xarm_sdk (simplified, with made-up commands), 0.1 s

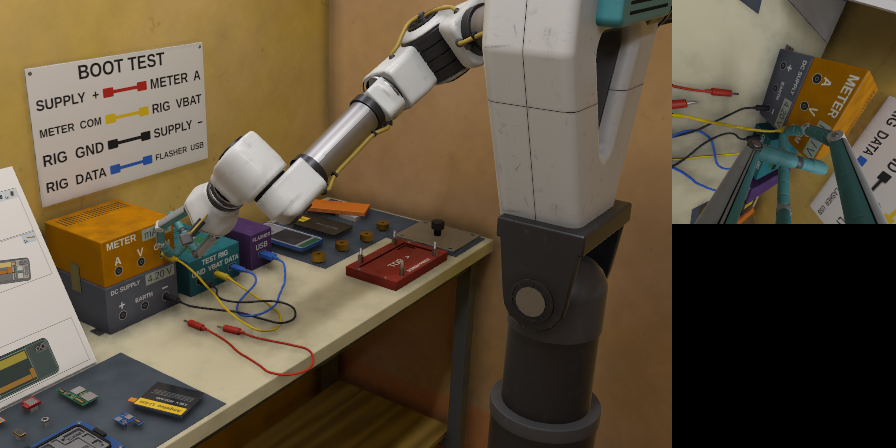R 683 -55 115, 72 -11 -69, 67 -15 72, 31, tips 0 53 154, 5 4 199, -6 2 199. Base. Camera -296 767 646, 57 -74 -36, -79 -62 1
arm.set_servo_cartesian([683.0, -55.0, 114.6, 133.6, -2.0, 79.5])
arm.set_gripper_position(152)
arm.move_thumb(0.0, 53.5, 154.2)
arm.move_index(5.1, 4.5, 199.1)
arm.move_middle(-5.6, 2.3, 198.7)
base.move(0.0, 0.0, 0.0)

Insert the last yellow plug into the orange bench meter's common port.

arm.set_servo_cartesian([682.9, -53.7, 113.1, 133.7, -2.0, 79.6])
arm.set_gripper_position(175)
arm.move_thumb(0.0, 52.9, 153.7)
arm.move_index(11.0, 6.5, 199.4)
arm.move_middle(-10.6, 4.3, 197.2)
base.move(0.0, 0.2, 0.0)
